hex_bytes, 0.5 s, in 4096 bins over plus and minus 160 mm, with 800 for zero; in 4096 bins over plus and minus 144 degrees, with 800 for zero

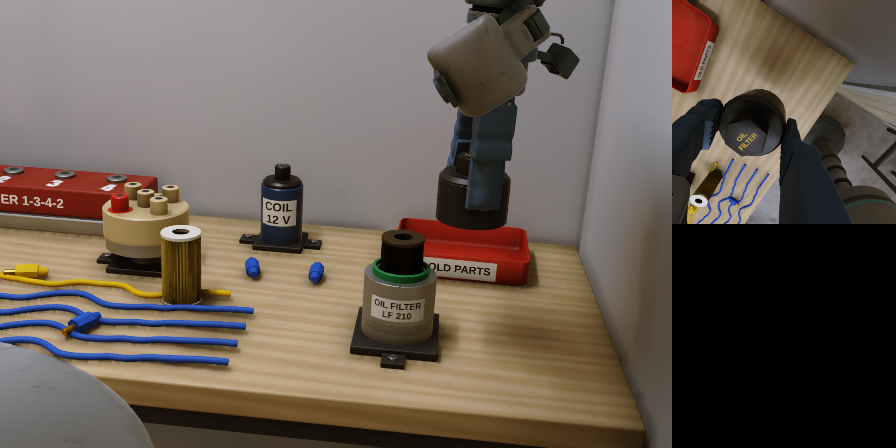R 153 254 824, -1 100 -1, 10 -1 -100, 71. Camera 429, 1 33 94, 100 -4 0

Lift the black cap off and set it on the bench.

970803ABC801802A02527
